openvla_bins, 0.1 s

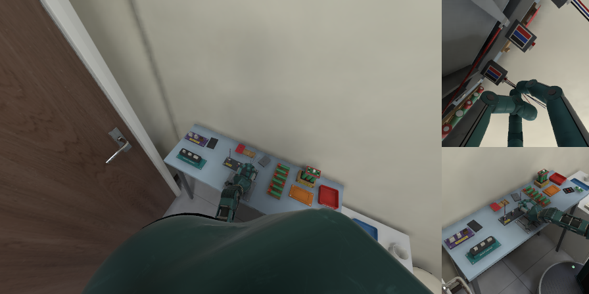R 156 106 852, 49 -65 58, -7 -69 -72, 8, tips 0 22 118, 9 5 152, -4 2 149. Base. Head -35 55. Camera 824, 0 -57 -82

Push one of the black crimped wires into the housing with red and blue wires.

128 128 128 128 128 128 22 128 128 128 130 129 129 125 129 129 128 128 128 128 128
